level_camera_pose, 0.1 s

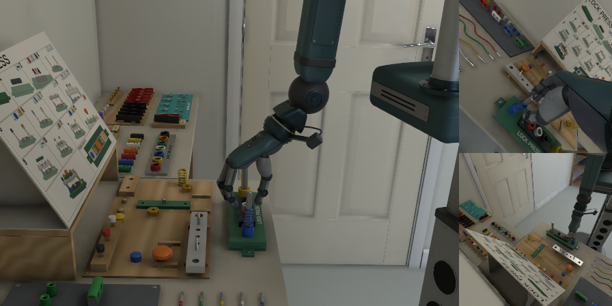R 45 466 928, 0 100 0, -99 0 -14, 33, tips 15 23 125, 24 71 126, 6 71 125. Base. Camera 558, 1 37 93, 100 -3 0
R511617482500600500401500486033t500500500i500500500m500500500 B500500500

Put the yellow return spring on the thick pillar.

R505613493500600500400500495033
